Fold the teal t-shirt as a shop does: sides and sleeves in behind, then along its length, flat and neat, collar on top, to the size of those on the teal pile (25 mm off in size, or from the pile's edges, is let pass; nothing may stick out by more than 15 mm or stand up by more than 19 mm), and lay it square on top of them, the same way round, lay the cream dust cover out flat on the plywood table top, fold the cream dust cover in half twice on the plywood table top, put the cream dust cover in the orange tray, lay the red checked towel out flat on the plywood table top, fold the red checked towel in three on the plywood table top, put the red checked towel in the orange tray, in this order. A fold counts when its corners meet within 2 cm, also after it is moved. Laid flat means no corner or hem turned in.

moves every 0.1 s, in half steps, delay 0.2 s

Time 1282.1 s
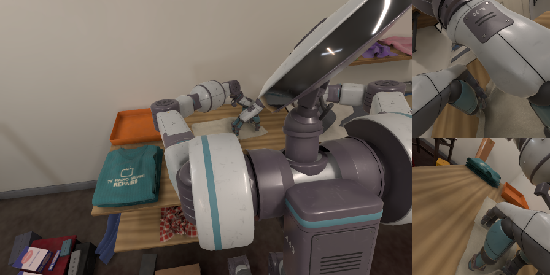C544 R542709474499600500402499483094t522501653i530614654m506618654e660628423 L550713501500600500401500489000t522451653i530434655m507439653e449635422

R519500505t500511500i500489500m500489500
R519500505501498502500t500511500i500489500m500489500e510494494
R518500504t500510500i500489500m500489500
R518498504t500510500i500489500m500489500
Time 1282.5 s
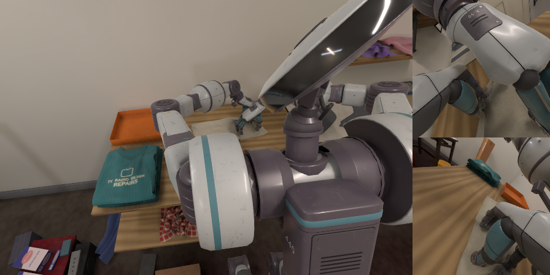C544 R546709475498600499402498481068t522514653i530601655m506604654e662628422 L550713501500600500401500489000t522451653i530434655m507439653e449635422

R518500504500498500500t500509500i500495500m500490500
R518498504t500502500i500496500m500495500
R518500504498498501500t500502500m500497500
R518500504i500498500
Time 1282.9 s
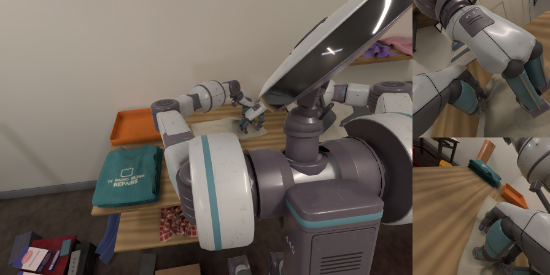C544 R549709475497600500402497480047t522524653i530592655m506592654e664628420 L550713501500600500401500489000t522451653i530434655m507439653e449635422

R518500504t500512498i500492499m500496499
R517498506500498500500t500502500i501500500m500499500
R517498506i500502500
R518500504500498500500
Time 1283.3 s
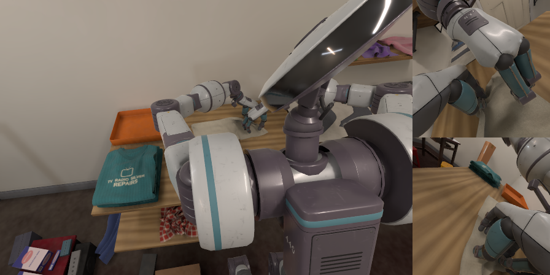C544 R553709476497600499402496479037t522530653i530586654m506589654e666628419 L550713501500600500401500489000t522451653i530434655m507439653e449635422

R518498504
R519498505500498500500
R519498505
R518500504498498501500
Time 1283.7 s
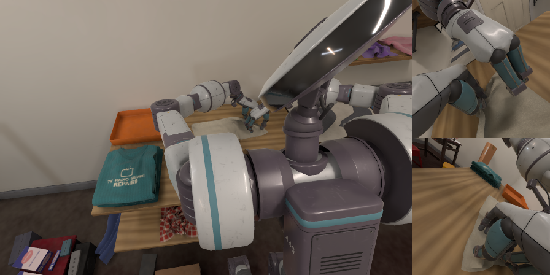C544 R557708477496600499403496478043t522526653i530590654m506590654e668629418 L550713501500600500401500489000t522451653i530434655m507439653e449635422

R515500503
R514500504e505494497
R510500501500498500500
R507500501
